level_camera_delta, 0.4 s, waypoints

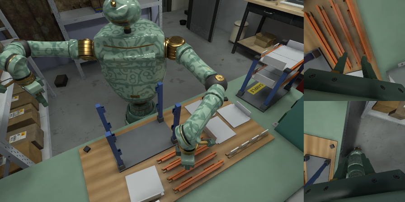R -529 519 524, 0 100 0, -81 0 59, 36. L 119 681 299, 10 100 -2, -15 0 -99, 39. Base. Camera 813, -3 71 70, 100 5 0

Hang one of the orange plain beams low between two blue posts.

R500500500500500500500 L565545533502446484500 B500500500
